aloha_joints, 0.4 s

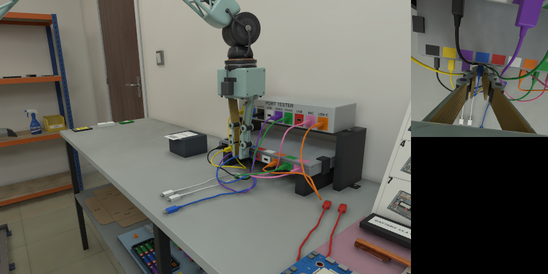R joints 22 42 88 0 50 -22, 826 -316 90, -1 0 -100, 0 -100 0, 15. Torso joints 22. Camera 268 -917 343, 56 79 -25, 81 -59 -4
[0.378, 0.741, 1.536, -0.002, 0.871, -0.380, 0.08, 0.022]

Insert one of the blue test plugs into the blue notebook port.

[0.373, 0.754, 1.508, 0.001, 0.880, -0.377, 0.00, 0.022]
